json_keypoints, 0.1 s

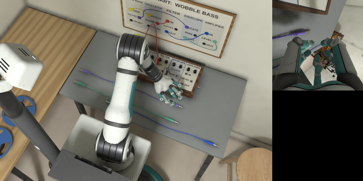R 496 -105 905, -13 -72 -69, -68 -44 58, 42, tips 0 -29 146, 27 -9 147, 17 23 147, -17 23 147, -28 -9 147. Base. Camera -238 -257 2347, 43 22 -88, 41 -91 -3
{"arm": {"points": [510.8, -18.7, 987.1, 516.7, -91.0, 886.7, 474.7, -118.1, 922.6], "thumb": [0.0, -29.1, 146.2], "index": [27.1, -8.8, 146.9], "middle": [16.8, 22.9, 147.0], "ring": [-16.9, 23.4, 146.6], "little": [-27.8, -9.3, 146.5]}, "base": [0.0, 0.0, 0.000]}

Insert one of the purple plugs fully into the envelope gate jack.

{"arm": {"points": [518.4, -20.3, 961.2, 524.2, -91.5, 860.0, 482.2, -119.0, 895.6], "thumb": [0.0, -29.2, 146.1], "index": [27.2, -8.8, 146.9], "middle": [16.1, 22.4, 146.6], "ring": [-16.9, 23.5, 146.6], "little": [-28.2, -9.3, 146.1]}, "base": [0.2, 0.1, 0.000]}
